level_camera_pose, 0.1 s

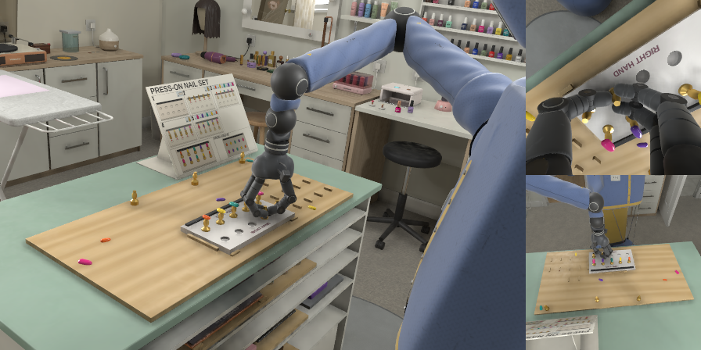R 65 607 1230, -5 100 -2, -95 -5 -31, 0, tips 0 -13 158, 15 10 160, -15 9 160. Base. Camera 1443, 4 37 93, 100 -9 0
R516652557495600498405495469000t500500500i500500500m500500500 B500500500

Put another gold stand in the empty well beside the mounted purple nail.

R517652558495600498405495469001t500502499i500498499m500499499
